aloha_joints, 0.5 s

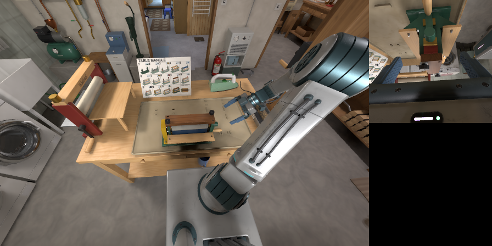R joints 51 27 15 112 29 73 -143, 421 -135 219, 0 70 -71, -100 -1 -1, 110. Torso joints 600. Base. Camera -3 145 742, 59 -4 -81, -7 -100 0
[0.895, 0.471, 0.266, 1.955, 0.510, 1.275, -2.497, 1.00, 0.600, 0.000, 0.000, 0.000]

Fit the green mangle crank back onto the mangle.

[0.899, 0.424, 0.271, 1.935, 0.513, 1.337, -2.466, 1.00, 0.600, 0.000, 0.000, 0.000]
